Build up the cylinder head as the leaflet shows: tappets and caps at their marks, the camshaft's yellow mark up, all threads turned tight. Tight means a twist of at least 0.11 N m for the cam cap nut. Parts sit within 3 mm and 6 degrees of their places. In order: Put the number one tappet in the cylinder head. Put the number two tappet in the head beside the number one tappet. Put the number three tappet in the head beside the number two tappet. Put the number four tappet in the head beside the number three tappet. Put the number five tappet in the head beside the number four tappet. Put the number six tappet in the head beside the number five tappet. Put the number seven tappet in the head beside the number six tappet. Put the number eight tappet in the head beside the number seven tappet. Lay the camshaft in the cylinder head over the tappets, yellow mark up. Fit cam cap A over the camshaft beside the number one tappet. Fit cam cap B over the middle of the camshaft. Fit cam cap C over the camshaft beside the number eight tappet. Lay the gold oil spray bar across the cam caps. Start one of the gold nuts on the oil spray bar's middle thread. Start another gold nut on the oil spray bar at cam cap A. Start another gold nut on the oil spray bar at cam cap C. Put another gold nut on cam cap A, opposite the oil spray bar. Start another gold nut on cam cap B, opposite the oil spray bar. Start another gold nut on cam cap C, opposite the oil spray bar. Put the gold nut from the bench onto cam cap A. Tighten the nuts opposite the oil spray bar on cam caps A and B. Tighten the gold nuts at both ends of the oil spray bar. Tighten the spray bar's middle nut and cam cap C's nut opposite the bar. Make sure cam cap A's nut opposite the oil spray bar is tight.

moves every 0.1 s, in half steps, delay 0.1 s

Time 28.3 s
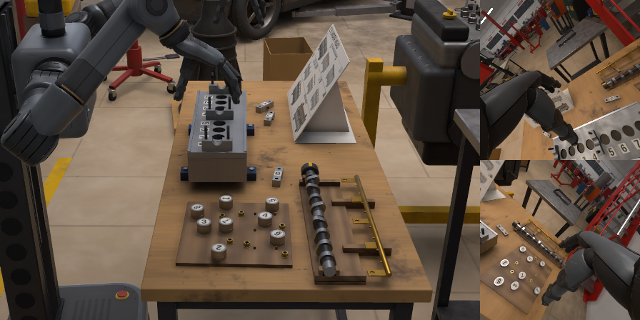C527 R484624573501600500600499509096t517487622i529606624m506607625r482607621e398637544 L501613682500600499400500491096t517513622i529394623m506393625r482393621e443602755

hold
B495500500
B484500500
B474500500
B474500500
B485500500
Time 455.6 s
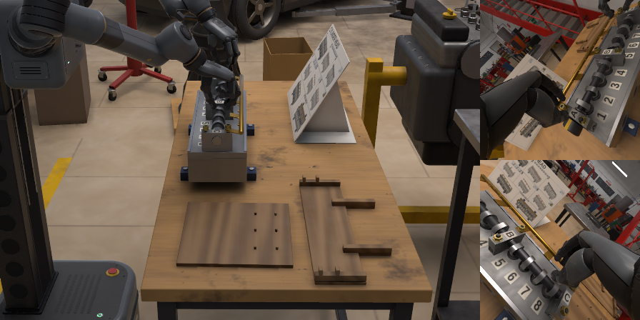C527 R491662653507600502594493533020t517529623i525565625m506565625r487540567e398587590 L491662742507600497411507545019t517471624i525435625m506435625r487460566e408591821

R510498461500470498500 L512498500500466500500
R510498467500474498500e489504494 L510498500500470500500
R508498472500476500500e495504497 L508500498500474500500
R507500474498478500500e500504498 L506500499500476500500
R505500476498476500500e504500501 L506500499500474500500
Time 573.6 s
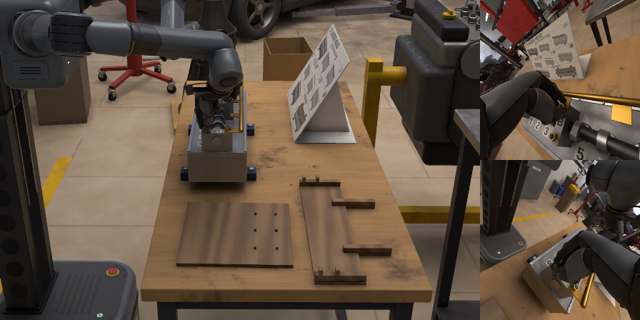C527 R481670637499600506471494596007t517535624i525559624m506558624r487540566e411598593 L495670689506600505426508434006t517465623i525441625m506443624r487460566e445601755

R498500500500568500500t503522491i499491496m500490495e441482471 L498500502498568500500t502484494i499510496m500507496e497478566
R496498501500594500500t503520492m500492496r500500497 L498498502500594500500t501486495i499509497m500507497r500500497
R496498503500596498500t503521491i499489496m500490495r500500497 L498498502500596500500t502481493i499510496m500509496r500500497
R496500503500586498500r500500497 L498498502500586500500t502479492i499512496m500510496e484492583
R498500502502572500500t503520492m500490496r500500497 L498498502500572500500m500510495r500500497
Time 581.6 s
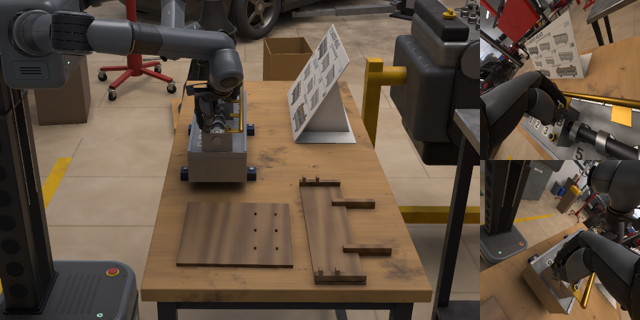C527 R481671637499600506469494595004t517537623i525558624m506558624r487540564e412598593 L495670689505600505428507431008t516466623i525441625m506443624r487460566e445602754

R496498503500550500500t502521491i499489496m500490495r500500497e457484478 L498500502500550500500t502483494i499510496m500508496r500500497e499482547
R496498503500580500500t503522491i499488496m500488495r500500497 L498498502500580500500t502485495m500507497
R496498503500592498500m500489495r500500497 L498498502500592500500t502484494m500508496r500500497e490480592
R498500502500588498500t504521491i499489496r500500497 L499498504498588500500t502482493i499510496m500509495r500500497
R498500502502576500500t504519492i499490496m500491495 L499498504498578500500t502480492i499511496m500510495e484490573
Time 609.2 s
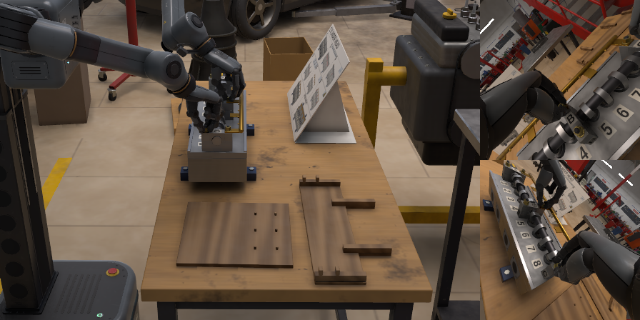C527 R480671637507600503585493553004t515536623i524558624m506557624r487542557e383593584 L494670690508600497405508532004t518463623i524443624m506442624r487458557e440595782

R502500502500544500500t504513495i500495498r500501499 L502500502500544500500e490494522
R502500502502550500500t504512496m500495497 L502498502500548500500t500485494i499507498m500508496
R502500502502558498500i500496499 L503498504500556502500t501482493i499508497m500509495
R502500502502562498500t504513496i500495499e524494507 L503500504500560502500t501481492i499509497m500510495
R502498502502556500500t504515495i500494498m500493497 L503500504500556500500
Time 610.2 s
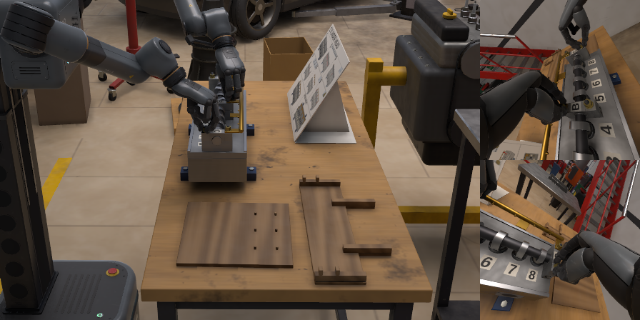C527 R480671638508600497594491467004t517537623i524558624m506557624r486543556e394592586 L494670690503600493464508593004t517463622i524443624m506442624r486457556e438592785

R504500501500552500500 L504498501500552500500
R504500501500562502500t503513496i500495498 L504498501500562500500t500484494i499507497m500510495e520568486
R504500501500572502500 L506498501500572502500t500485494m500509495
R504500499500582500500t504513496 L506498501500582502500t500487495i500506498
R506500499500590500500t505513496m500494497e580490559 L506498499500590500500
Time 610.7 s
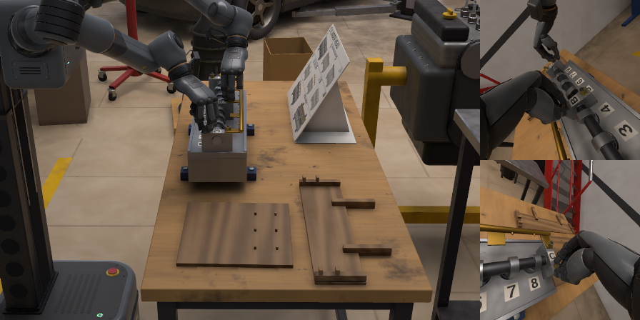C527 R481671638505600494558492419005t512536623i525558624m506556624r486543556e411591595 L495670691499600493524507597004t517463623i524443624m506441624r486457556e444611779

R506500499500594500500t506512497i500495499m500496498 L506498499500594500500t500486495i499507498
R507500503500584500500t507510497i500496499m500499499 L505498497500584502500
R509498502500570500500t509509498 L505498497502570500500
R509498502502550500500t510507499i500498500m500501501e529502531 L502498498500550500500
R509498504502524498500t510505500m500501501 L500498498500524502500i499509497m500510496
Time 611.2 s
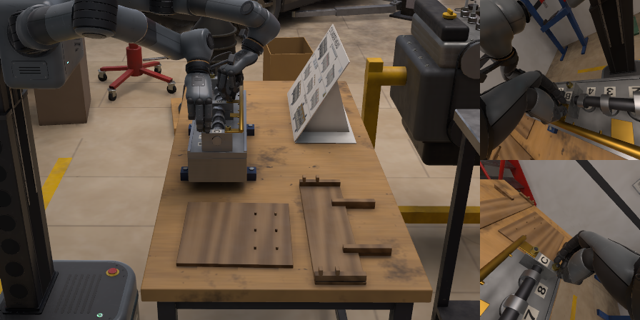C527 R480671638500600492493492400001t507538622i525558624m506553622r486543556e424591607 L495670691495600495581507559003t517463623i524442624m506443623r486457556e445616748

R511498504t511505500m500500501
Ri500497499r500500501 Lm500507497
Rt511503500 Lt500486495i500507497m500506497
Rt510502500i500498499m500501500r500499502 L502500500500498500500t500493498i500503499m500503499
R511496502502498498500t510497501i500501500m500505501r500499504 L502498500500496500500t501500500i500499500m500501500
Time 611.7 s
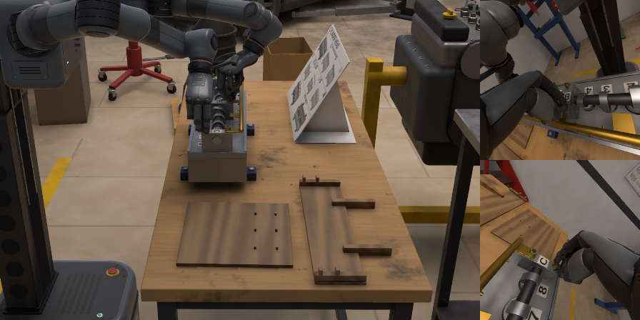C527 R480671638500600492491492401001t507538622i525558625m506554623r486543557e425591607 L495670690495600495582507556003t517464623i524443624m506444623r486457556e444616745

R511494504502494498500t509493501i501505500m500510501r500499505 L502496500500494502500t500501500m500499500
R511494504502494498500t508491502i501506500m500510501r500499506 L502496500500492502500t500501500i500498500m500498500
R502498500500490502500t505493501r500499505 L500496502500488500500t500502500i500498500
R498496500500480502500t502496500r500499504 L500496502500480498500i500498499m500498499
R496496499500464500500 L500496500500462500500t500505500i500495500m500494500r500501504
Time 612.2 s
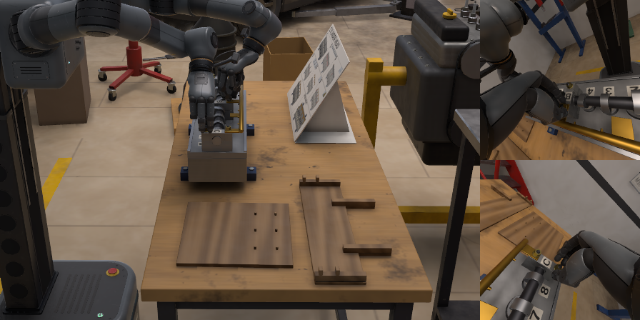C527 R482670638501600493502493400020t517528624i525565624m506565625r487540565e424590606 L496669691496600495575507565010t517466623i525439625m506441624r486457556e446616754

R496500499500448500500 L498498498500436500500i500495500m500493501r500501505e500496610
R496500499500434500500 L496500501498418500500t500504500m500496501r500501505
R496500501500428500500 L494500501498412500500i500499500r500501505e481470616
R496500501500426500500 L494500501498414500500r500501505
R496500499500424500500e429502451 L496500499498420500500i500501500r500501504
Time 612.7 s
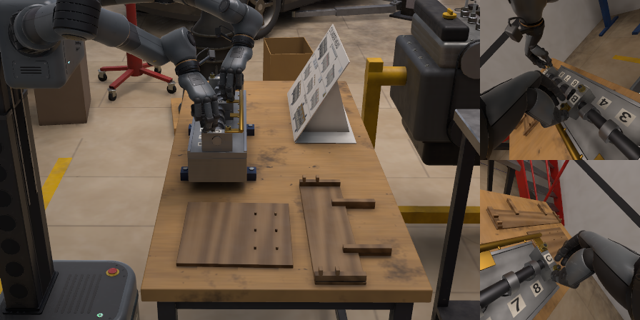C527 R481670638505600493558492419020t517528623i525565624m506565625r487540566e411591595 L495669691500600493514507599020t517471623i525434625m506435624r487459564e443610782

R497502496502424500500 L498502498498430500500
R498502498502424500500 L498502498500440498500
R500502500500436500500 L498502500500454498500e487440505
R500502500500464500500 L498500500498476500500
hold
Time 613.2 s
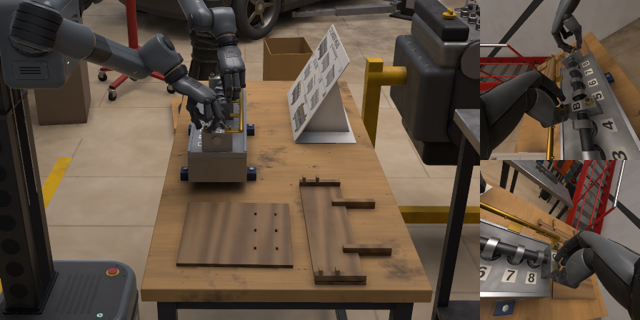C527 R480670638508600496593492465020t517528623i525565624m506565625r487540566e394592587 L494669690503600493467508594019t517471623i525435625m506435624r487460566e439596787

hold
hold
R500500498
hold
R498498498 L496498499
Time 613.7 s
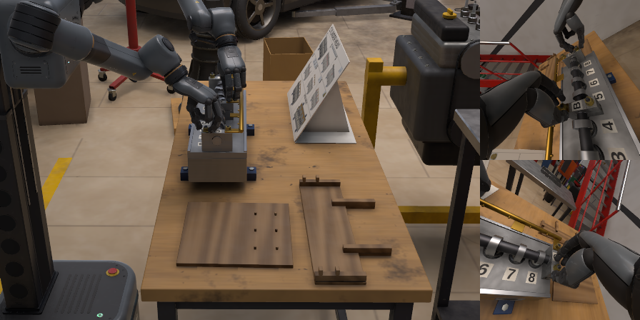C527 R481670638508600497593492465020t517528623i525565624m506565625r487540566e394593586 L495669690503600493466508594019t517471623i525435625m506435624r487460566e439596787

R498498500
R498498500 L498498500
hold
hold
hold
R500502502500504500500t500504500i500496500m500495500 L500502500500504500500t500496500i500505500m500504500
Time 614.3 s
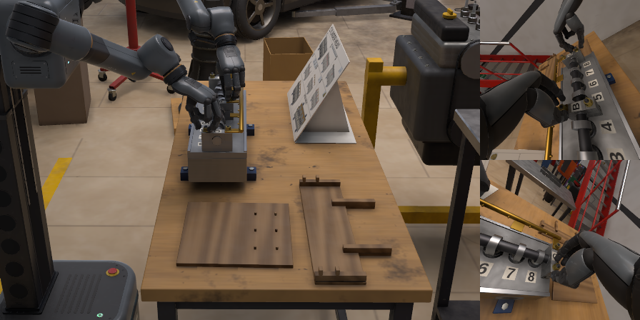C527 R480670638508600497593492465020t517528623i525565624m506565625r487540566e394593586 L494669690503600493466508594019t517471623i525435625m506435624r487460566e439596788

R500504502500506500500 L500504502500506500500
R500502500500506500500i500495500m500495500 L500504502500506500500t500496500i500505500m500505500
R500500500500508500500t500503501i500495500m500495500 L500502500500508500500t500496500i499505500m500505500
R500500500500508500500t500503500 L500500500500508500500t500496500i499505500m500505500
R500500500500510500500t500504500i500500499m500498500 L500500502500510500500t500496500i499506500m500499500
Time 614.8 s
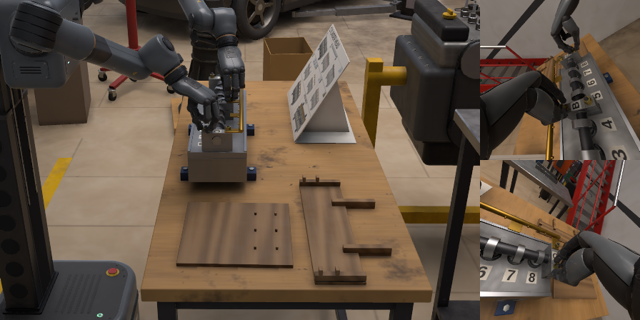C527 R481670638507600496591492459009t517533624i525559625m506558625r487540566e396592587 L494670690502600493473508596008t517466624i524442625m506441625r487460566e439599788

R498500502500520500500t500503499i500498499m500498499 L500500502500520500500t500495499i500503499m500503499
R500500502500532500500t501508497i500495498m500496498r500500498 L500500502500532500500t502484494i499508496m500508496r500500498
R502500502500546500500t501513496i499491498m500493497r500500497e548490527 L502500502500546500500t503479491i499511495m500512494r500500497
R502500502500556500500t502513496m500493497 L502500500500556500500
R502500502500564500500t503516494i499491497m500492496r500500497 L502498500500566500500t502479491i499513495m500512494r500500497e520538447
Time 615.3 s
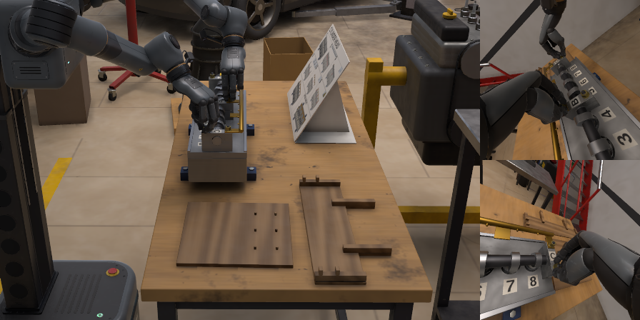C527 R481671638506600495571492430006t515534623i524557624m506557624r487540564e406591592 L495670691500600492507508599003t518462623i524444624m506443624r487460564e442610784

R502500502500572500500t504518494r500500497 L502498500500572500500t502477490i499514494m500513494r500500497
R502500502500578500500e568492553 L502498498502578500500t502474488i499516493m500515493
R502500502498576500500t505516494i499493497r500500497 L502498498502576500500t502472487r500500497
R500498502498548500500t505514495i500494498m500493497 L500498498500548500500
R498498500500518500500t504512496i500495498m500493496r500501497 L500498498500518498500r500499497
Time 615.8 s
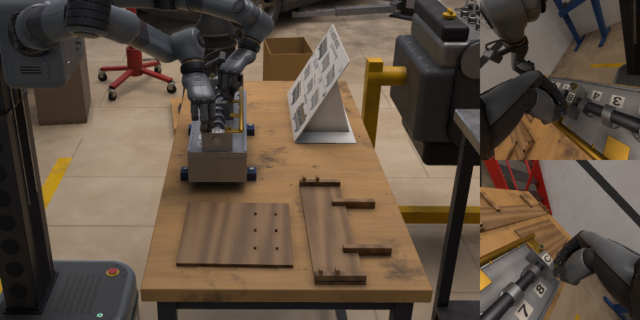C527 R481671638502600492520492402004t516536623i524556624m506557625r487540560e419590602 L495670691495600493562508578002t517463623i524445624m506444624r487460560e446615766

Rm500491496
Rt503513496i499494498
Rt501510497i500495498m500493497r500501499 Lt502478491i499512496m500511495r500499499
Rt500503499i500498499m500498499r500500501 L500496498t501492498i500504499m500504499r500500501
R500496498t500499500i500501500m500501500 Lt500501500i500499500m500499500
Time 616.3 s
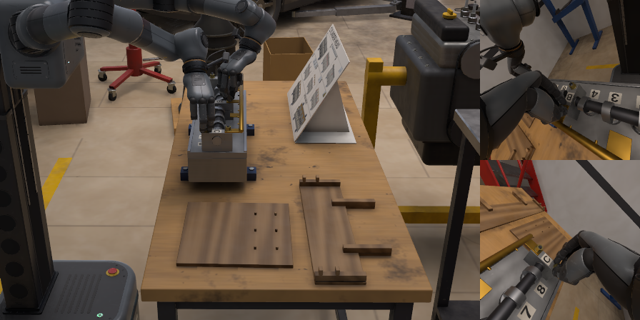C527 R481671638502600493516492402005t517536623i524557624m506557625r487542557e421590604 L495670691496600493565508576003t517463623i524444625m506443625r487458557e446616762

Rt500499500i500501500m500502500r500499501 L500496498t500501500m500499500r500501501
R500496500t500499500i500502500m500502500 L500494500t500501499i500498499m500498499
R500496502500498500500t500498500i500502500m500503500 L500494500502498500500t500501499i500498499m500498499
R500496500500496500500t500496500i500505500m500506500r500500501 L500496502502496500500t500505500i501494500m500494500r500500501
R498498500500494500500t500495500r500500504 L498498502500492500500t499506500i501493500r500501504
